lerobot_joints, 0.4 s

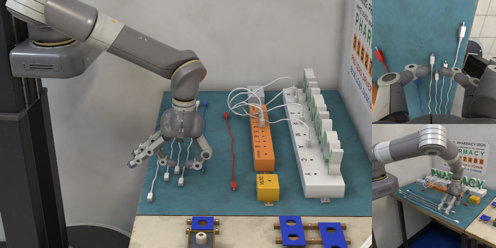R joints 77 71 62 113 122 -73 43, 470 -227 854, -9 0 -100, -99 -9 9, 21, tips 0 -24 158, 30 125 156, 0 21 160, -30 125 157. Torso joints 838. Base. Camera 768 -1593 1660, -18 88 -44, 98 18 -3
{"j1.pos": 76.6, "j2.pos": 70.9, "j3.pos": 62.3, "j4.pos": 112.6, "j5.pos": 122.0, "j6.pos": -73.3, "j7.pos": 42.9, "grip.pos": 14, "thumb_x.pos": 0.0, "thumb_y.pos": -23.5, "thumb_z.pos": 158.0, "index_x.pos": 30.3, "index_y.pos": 125.3, "index_z.pos": 156.5, "middle_x.pos": 0.0, "middle_y.pos": 21.1, "middle_z.pos": 159.9, "ring_x.pos": -30.3, "ring_y.pos": 124.9, "ring_z.pos": 156.9, "t1.pos": 838.4, "forward.pos": 0.0, "left.pos": 0.0, "turn_left.pos": 0.0}

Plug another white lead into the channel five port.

{"j1.pos": 75.8, "j2.pos": 73.0, "j3.pos": 60.6, "j4.pos": 111.9, "j5.pos": 119.0, "j6.pos": -72.1, "j7.pos": 43.7, "grip.pos": 14, "thumb_x.pos": 0.0, "thumb_y.pos": -23.5, "thumb_z.pos": 158.0, "index_x.pos": 30.3, "index_y.pos": 126.0, "index_z.pos": 156.0, "middle_x.pos": 0.0, "middle_y.pos": 21.0, "middle_z.pos": 159.9, "ring_x.pos": -30.3, "ring_y.pos": 124.8, "ring_z.pos": 156.9, "t1.pos": 838.9, "forward.pos": 0.0, "left.pos": 0.0, "turn_left.pos": 0.0}
